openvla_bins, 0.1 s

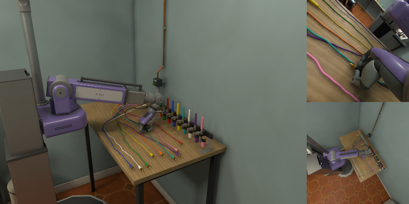R -41 196 1546, 9 91 41, -88 27 -40, 0, tips 17 32 104, 19 59 103, 7 36 86, -9 31 78, -18 32 70. Base. Camera 742, 0 -93 -36

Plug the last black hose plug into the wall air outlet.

128 128 128 128 128 128 0 128 128 128 128 127 128 128 128 128 128 128 128 128 128 128 128 128 128
